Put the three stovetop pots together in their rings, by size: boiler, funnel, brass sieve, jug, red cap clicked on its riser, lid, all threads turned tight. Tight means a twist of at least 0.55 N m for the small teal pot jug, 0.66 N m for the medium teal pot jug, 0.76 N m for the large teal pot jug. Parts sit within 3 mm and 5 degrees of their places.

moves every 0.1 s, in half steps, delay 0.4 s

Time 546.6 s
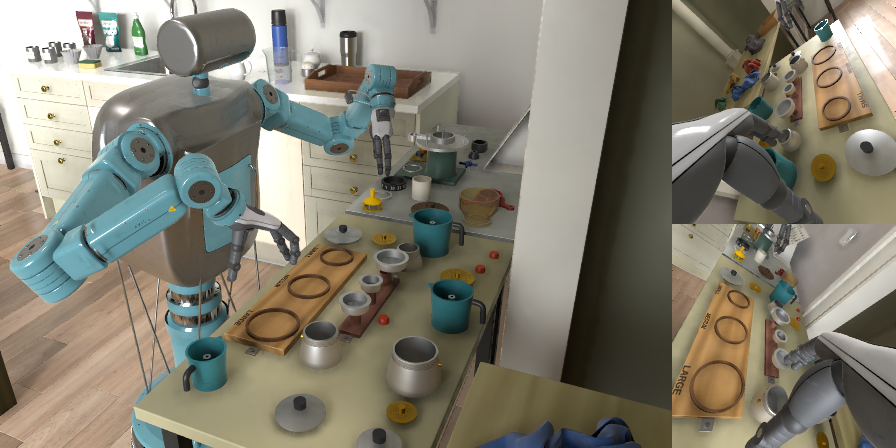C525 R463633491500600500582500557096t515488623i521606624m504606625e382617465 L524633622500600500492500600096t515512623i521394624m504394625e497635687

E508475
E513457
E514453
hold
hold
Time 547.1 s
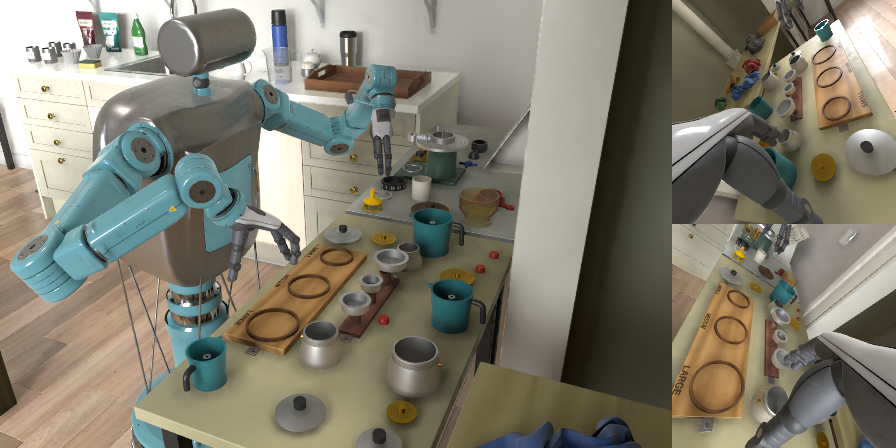C525 R463633491500600500582500557096t515488623i521606624m504606625e382617465 L525633622500600500492500600096t515512623i521394624m504394625e497635687

hold
hold
hold
hold
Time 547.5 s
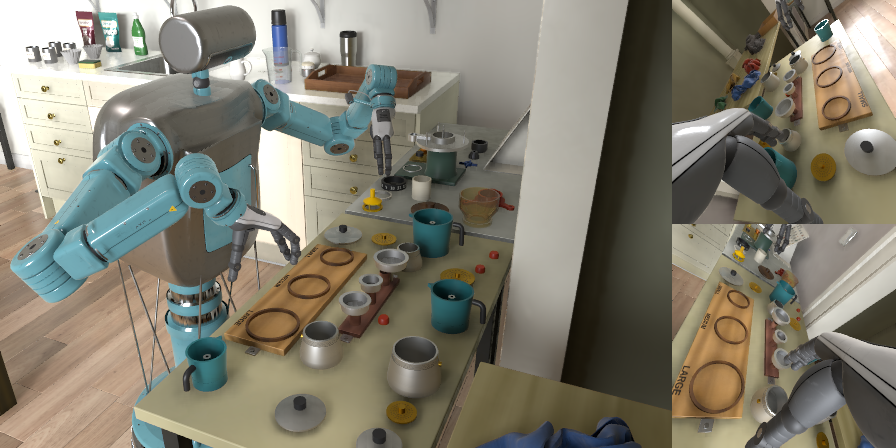C525 R463633491500600500582500557096t515488623i521606624m504606625e382617465 L525633622500600500492500600096t515512623i521394624m504394625e497635687

hold
hold
hold
Li501500500m501500500
Li502500500m502500500
hold
hold
Li501500500
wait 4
Ri501500500m501500500
Ri502500500m502500500
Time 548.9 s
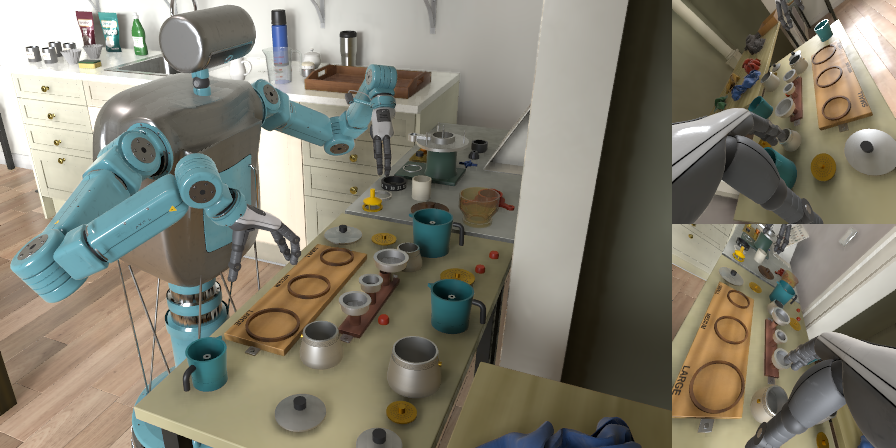C525 R463633491500600500582500557096t515488623i522605624m505606625e382617465 L525633622500600500492500600096t515512623i524395624m506394625e497635687

hold
Ri502500500
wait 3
R512500492500502500500t500503501i500493501m500496500 L503500488t500497501i500507501m500504500e505488502
R526502481500506500500t500509501i500488501m500491500 L508502470500498500500t500491501i500512501m500509500e511478506
R546512467500516500500t500511501i500486501m500488500 L517512448500492500500t500489501i500514501m500512500e518474500
R561522456500526500500t500512500i500488500m500488500 L522526430500488500500t500488500i500506500m500512500e524492476
R572532446500530500500t500511500i500489500m500488500 L525536417499486498500t500496500i500504500m500505500
R577538442500530500500t500512500i500489500m500488500 L524540409497486499500t500495500i500503500m500505500
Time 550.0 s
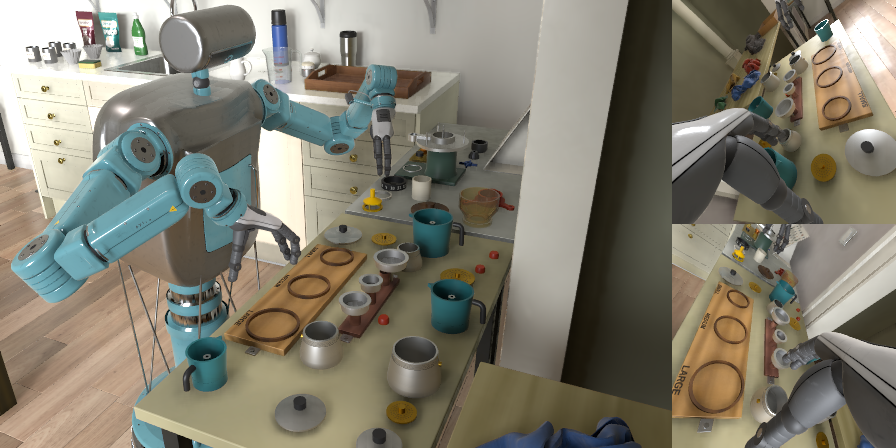C525 R464633490500600500582500557096t515488623i524604625m506606625e383617465 L525633621500600500492500600096t515512623i524396625m506395625e497635687

R581542442499528498500t500514500i500489500m501488500 L525542408497486499500t500495500i500502500m500502500
R581542442499528498500t500512500i500488500m501488500 L525544408499488498500t500486500i500506500m500506499
R580542440497528499500t500511500i500489500m500488500 L526546410499486498500t500498500i500501500m501501500
R580542440497528499500t500510500i500494500m500489500 L525548413499486498500t500502500m501501500
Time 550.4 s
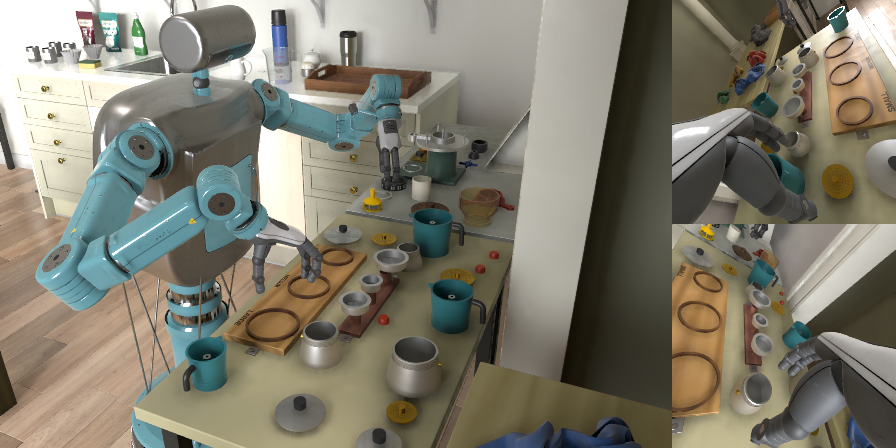C525 R476637482500600500590500543072t515502624i524587626m506591625e393622465 L529638608500600501484499599075t515499624i524409626m506408625e502633682

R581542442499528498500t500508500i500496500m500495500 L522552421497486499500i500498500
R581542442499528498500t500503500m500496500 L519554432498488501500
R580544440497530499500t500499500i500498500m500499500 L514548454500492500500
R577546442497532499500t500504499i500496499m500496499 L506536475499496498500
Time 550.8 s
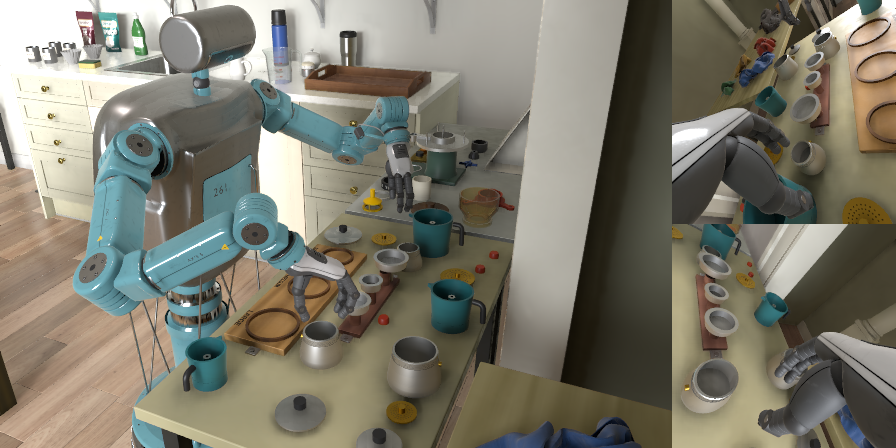C525 R493646469499600501597500524043t515517624i524573626m507576625e406626468 L534647589500600501475499597062t515490625i524413626m506412625e506638667

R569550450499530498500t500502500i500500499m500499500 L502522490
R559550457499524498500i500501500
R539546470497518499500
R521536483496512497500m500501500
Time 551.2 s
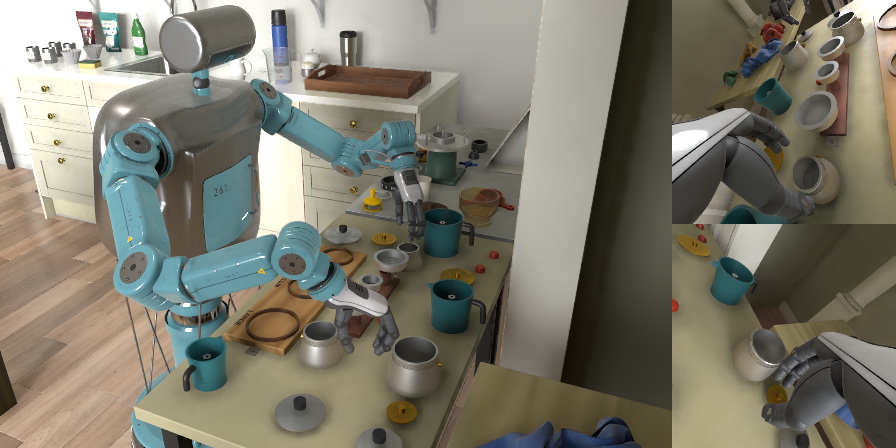C525 R510655457499600501600501503031t515523624i524569626m507570625e421627472 L538658575499600501467499594068t515495624i524412626m507411625e506642656

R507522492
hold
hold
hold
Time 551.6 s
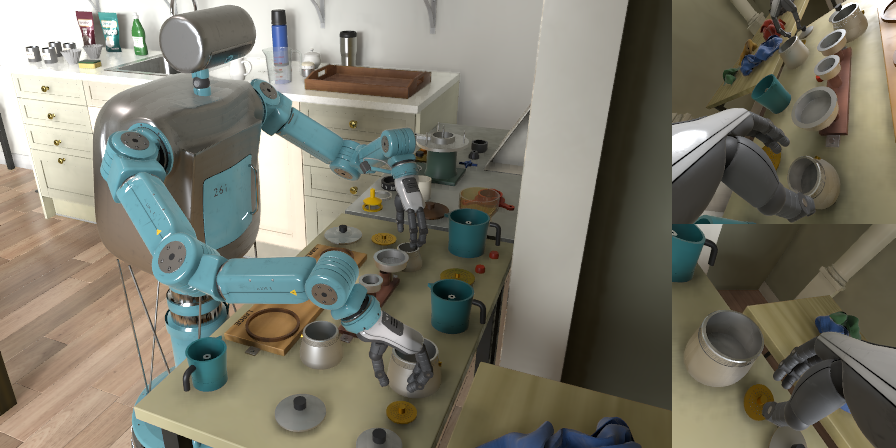C525 R522665448499600501599501485029t515525624i524569625m507568625e434625478 L539661573500600500466500594068t515495624i524412626m507411625e505643655

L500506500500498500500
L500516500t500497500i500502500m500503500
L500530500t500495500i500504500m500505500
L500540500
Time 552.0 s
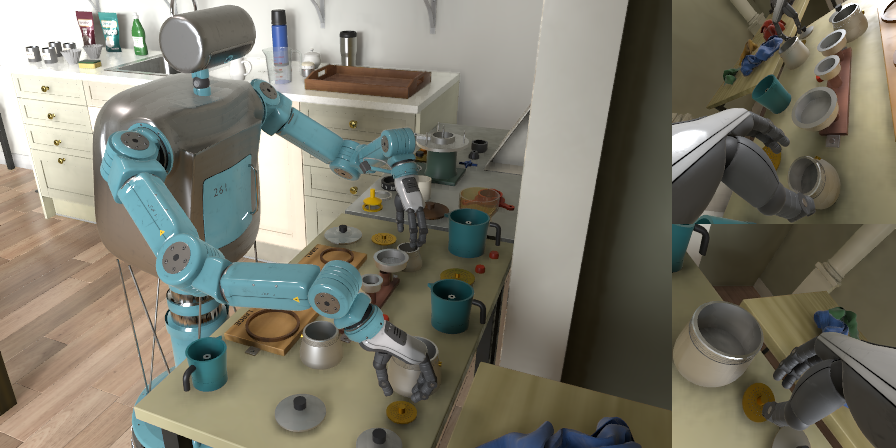C525 R523668447500600500599500483029t515525624i524569625m507569625e434626479 L539661573500600500466500594068t515495624i524412626m507411625e505643655

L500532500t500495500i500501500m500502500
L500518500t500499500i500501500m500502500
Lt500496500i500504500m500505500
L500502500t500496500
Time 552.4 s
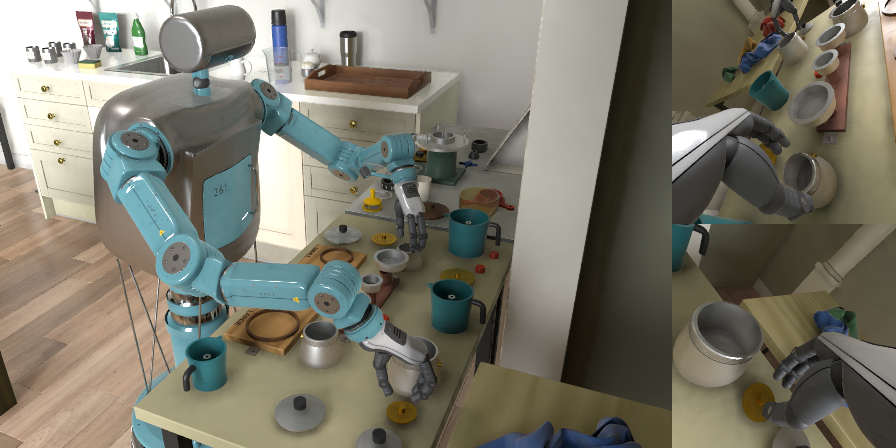C525 R523668447500600500599500483029t515525624i524569625m507569625e434626479 L539665573500600500466500594063t515492624i524414626m507415625e504644656

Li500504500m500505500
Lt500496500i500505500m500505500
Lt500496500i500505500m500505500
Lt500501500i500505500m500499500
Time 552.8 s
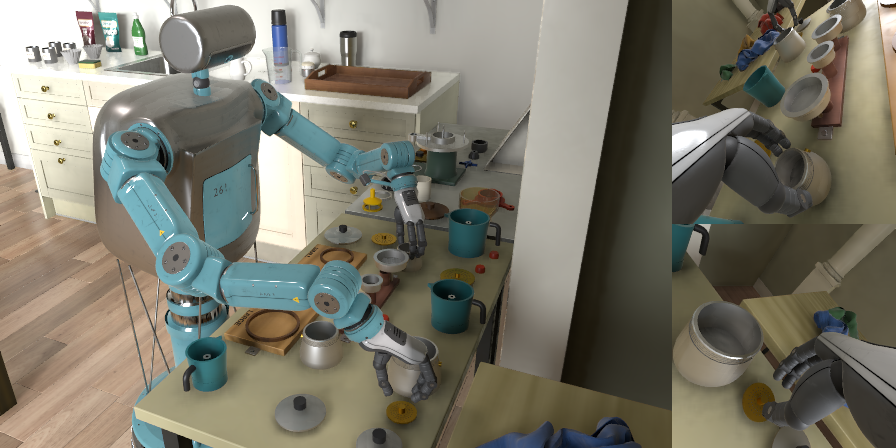C525 R523668447500600500599500483029t515525624i524569625m507569625e434626479 L539669573500600500466500594056t515489624i524417626m507419625e503646657

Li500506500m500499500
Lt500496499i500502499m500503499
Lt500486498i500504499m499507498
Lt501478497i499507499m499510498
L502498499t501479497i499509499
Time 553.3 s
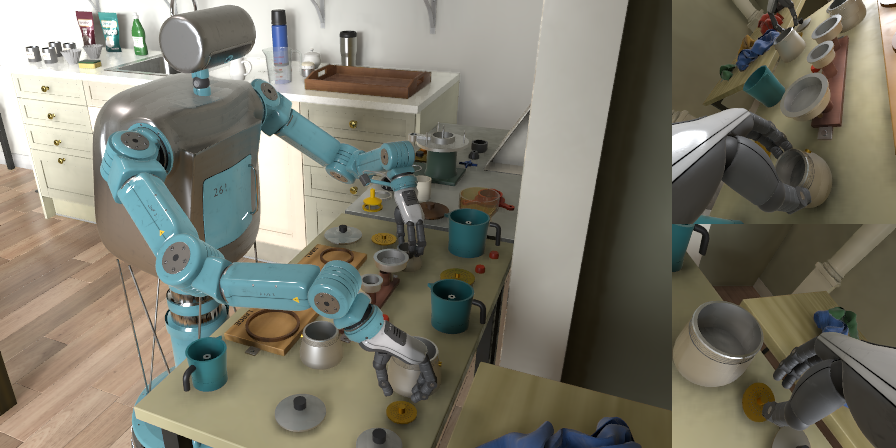C525 R523668447500600500599500483029t515525624i524569625m507569625e434626479 L539669573500600500466500594049t515487625i524423626m507422625e503646657

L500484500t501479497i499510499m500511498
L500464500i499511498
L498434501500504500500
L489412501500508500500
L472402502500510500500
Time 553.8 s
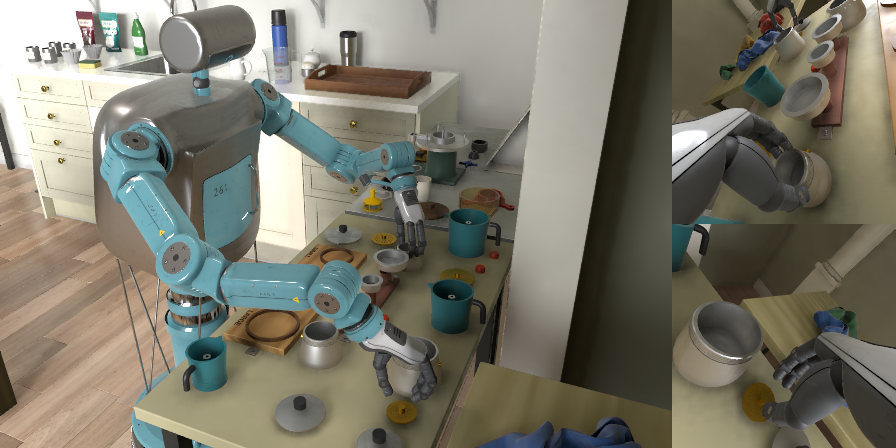C525 R523668447500600500599500483029t515525624i524569625m507569625e434626479 L539669573500600500466500594046t515484624i524423626m506423625e503646657

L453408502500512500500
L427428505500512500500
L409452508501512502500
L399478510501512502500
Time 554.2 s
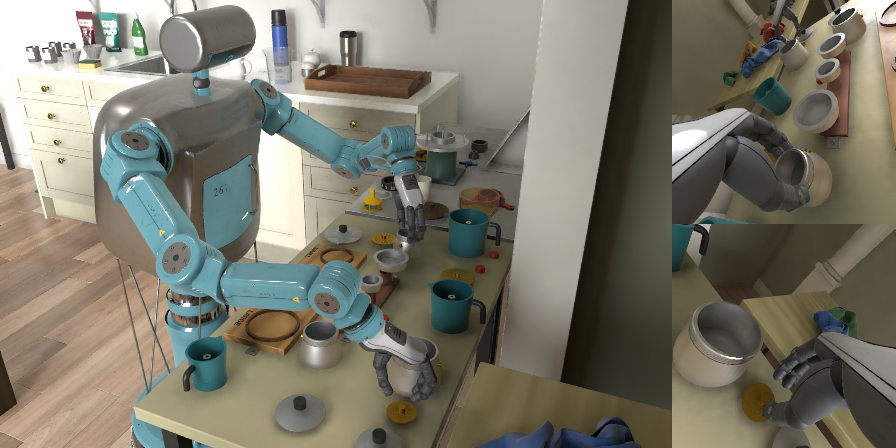C525 R523668447500600500599500483029t515525624i524569625m507569625e434626479 L538656574500600500468500595045t515485624i524424625m506423625e507641655

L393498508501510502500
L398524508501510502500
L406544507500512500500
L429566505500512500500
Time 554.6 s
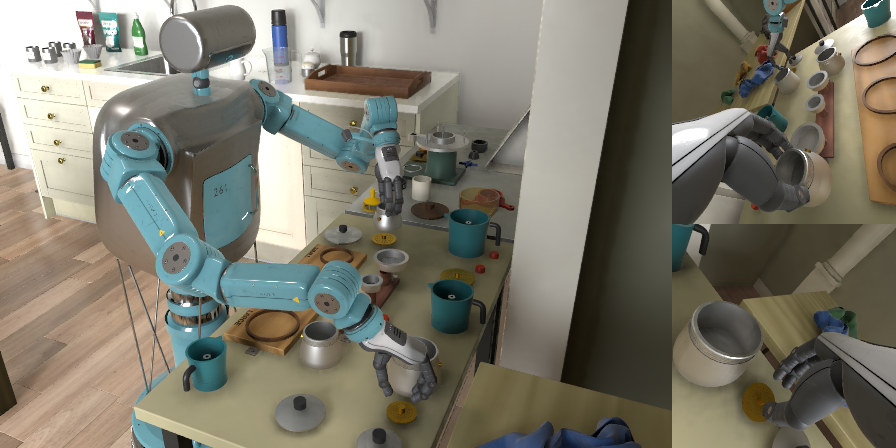C525 R523668447500600500599500483029t515525624i524569625m507569625e434626479 L524641575500600500476500597045t515485624i524424625m506424625e510637654

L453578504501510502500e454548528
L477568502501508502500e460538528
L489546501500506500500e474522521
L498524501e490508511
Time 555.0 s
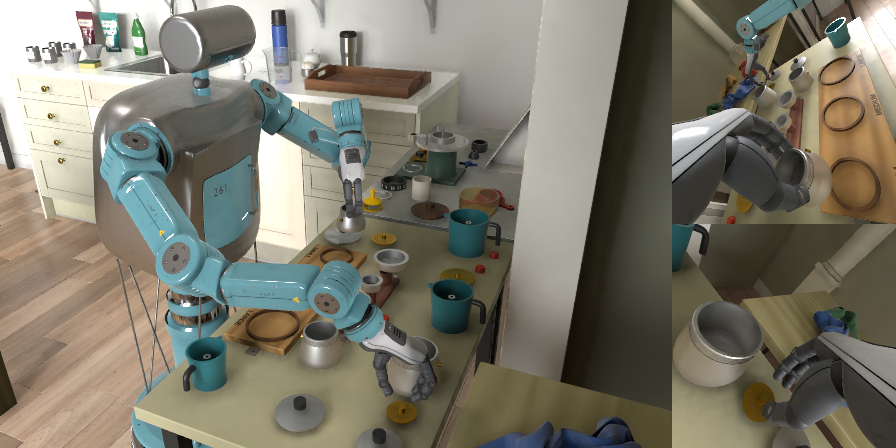C525 R523668447500600500599500483029t515525624i524569625m507569625e434626479 L502645576501600500484500599045t515485624i524424625m506424625e506643655

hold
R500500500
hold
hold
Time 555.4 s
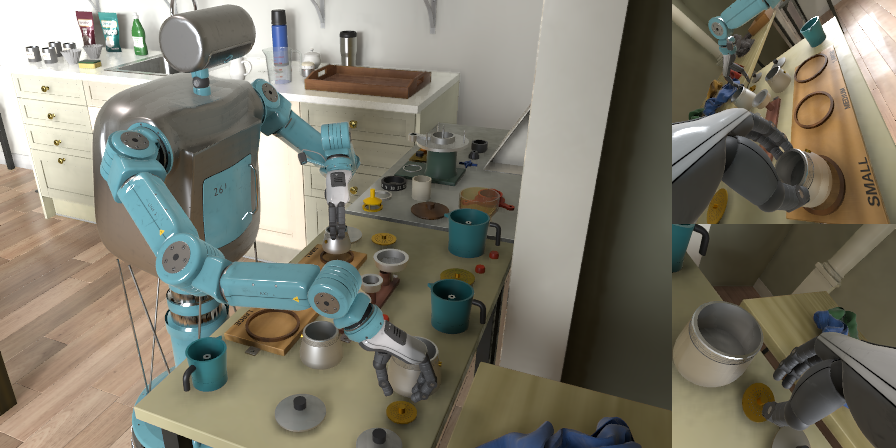C525 R523668447500600500599499483029t515525624i524569625m507569625e434626479 L496659577500600500490500600045t515485624i524424625m506424625e498650661

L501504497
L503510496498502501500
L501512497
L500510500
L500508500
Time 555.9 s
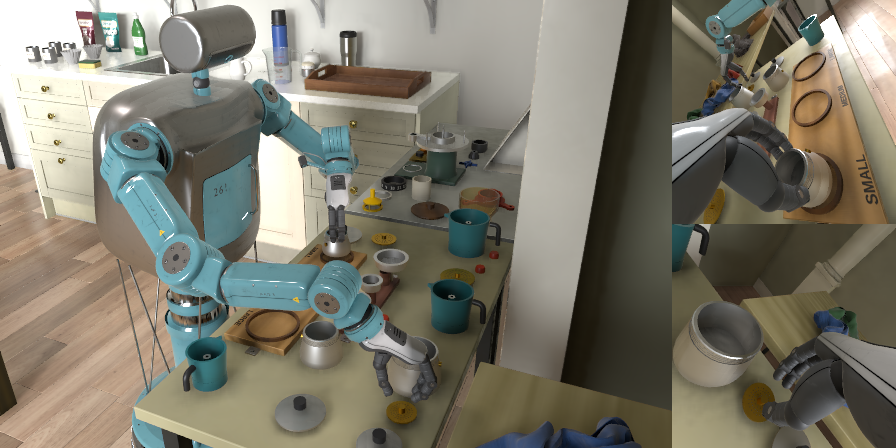C525 R523668447500600500599500483029t515525624i524569625m507569625e434626479 L496660577500600500491500600045t515485624i524424625m506424625e498650661

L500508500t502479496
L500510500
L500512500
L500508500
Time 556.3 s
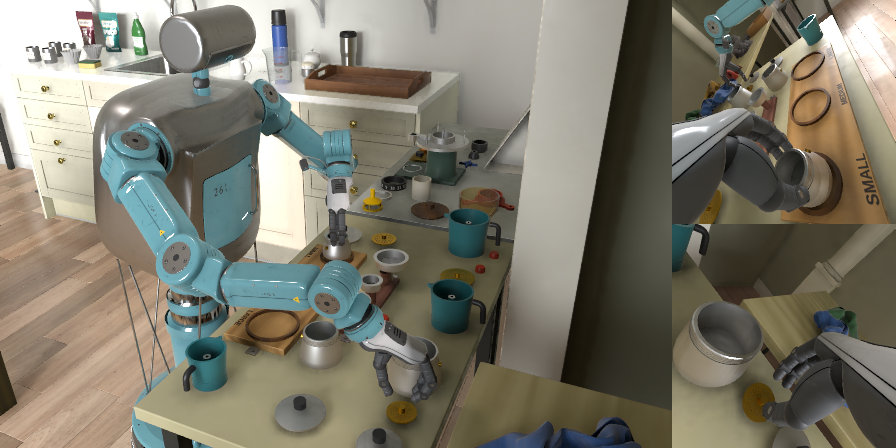C525 R523668447500600500599500483029t515525624i524569625m507569625e434626479 L496662577500600499492501600045t515485624i524424625m506424625e497651662

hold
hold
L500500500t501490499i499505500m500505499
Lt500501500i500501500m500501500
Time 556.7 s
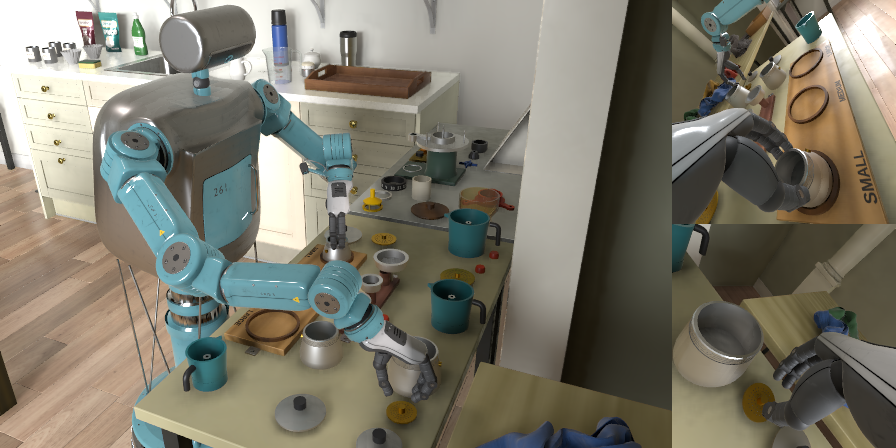C525 R523668447500600500599500483029t515525624i524569625m507569625e434626479 L496665577500600499492501600045t515485624i524424625m506424625e495652663

Li500499500m500499500
Lt500501500i500498500m500498500
Lt500501500i500497500m500497500
L500498500t500502500i500497500m500497500
L500484500t500507500i500493500m500493500
L500468496t500502500i500497500m500498500
L508456479500494500500t500505500i500494500m500494500
L516454459501488502500t500502500
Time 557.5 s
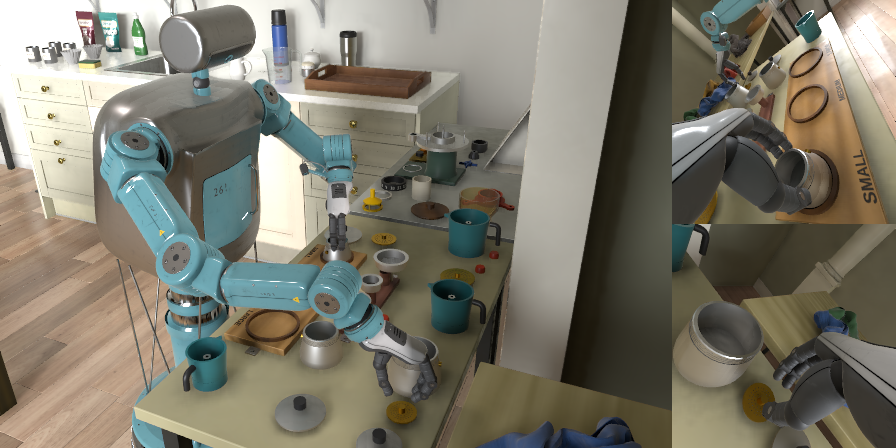C525 R523668447500600500599500483029t515525624i524569625m507569625e434626479 L496665577500600499492501600051t516488625i524421626m506421626e495652663

L526466437503478501500
L531480421502470499500
L533492411499468498500
L536496403497468499500
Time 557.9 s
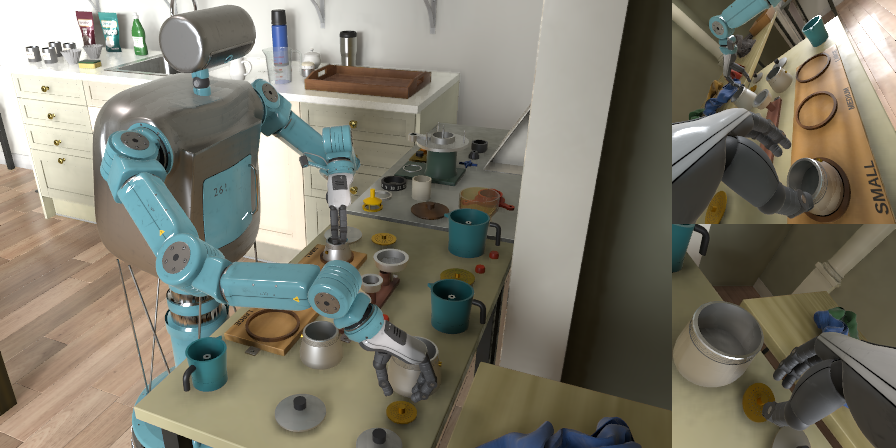C525 R523668447500600500599500483029t515525624i524569625m507569625e434626479 L497658574500600499489501599061t515492625i524416626m506415626e498650659

L537500401500470500500e506474415
L538502402500470500500e519452427
L535504410499470498500e518450439
L531506421496472497500e503464441
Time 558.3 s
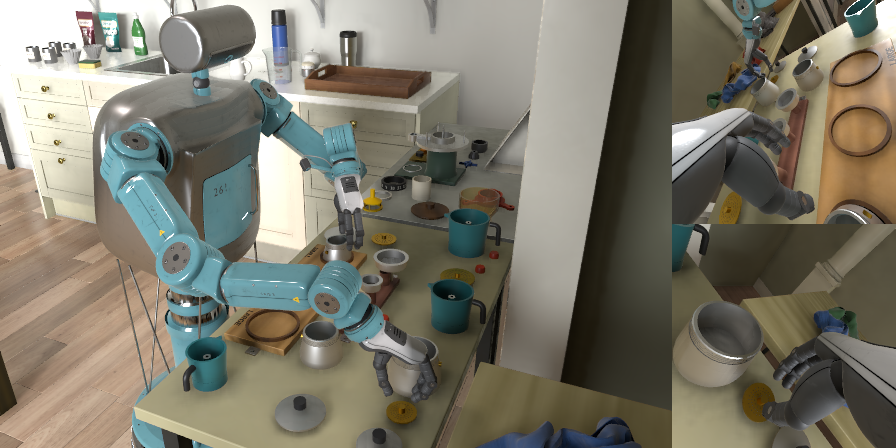C525 R523668447500600500599500483029t515525624i524569625m507569625e434626479 L504654557500600500468500595065t515493625i524414626m506413626e502647641

L523510441497482499500
L515514462499490498500
L509510482
hold
